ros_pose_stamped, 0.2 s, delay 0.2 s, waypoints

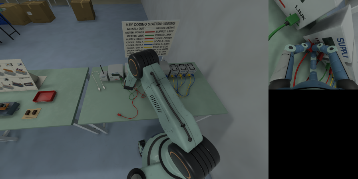R 654 129 50, 79 -11 -60, 17 -91 39, 7, tips 0 -16 145, 3 2 140, -12 8 145. Base. Head -11 56. Camera 39 196 767, 54 -11 -83, -19 -98 0
pose: {position: {x: 0.6540, y: 0.1295, z: 0.0505}, orientation: {x: 0.880, y: 0.165, z: 0.424, w: 0.140}}
gripper: {position: 0.0066}
thumb: {thumb_x: 0.0000, thumb_y: -0.0156, thumb_z: 0.1452}
index: {index_x: 0.0032, index_y: 0.0018, index_z: 0.1397}
middle: {middle_x: -0.0123, middle_y: 0.0079, middle_z: 0.1448}
base: {forward: 0.0000, left: 0.0000, turn_left: 0.000}
head: {pan: -0.196, tilt: 0.983}

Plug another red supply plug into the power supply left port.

pose: {position: {x: 0.6614, y: 0.1282, z: 0.0507}, orientation: {x: 0.879, y: 0.164, z: 0.424, w: 0.140}}
gripper: {position: 0.0109}
thumb: {thumb_x: -0.0010, thumb_y: 0.0086, thumb_z: 0.1301}
index: {index_x: -0.0115, index_y: -0.0071, index_z: 0.1274}
middle: {middle_x: 0.0127, middle_y: -0.0132, middle_z: 0.1227}
base: {forward: 0.0004, left: -0.0001, turn_left: 0.000}
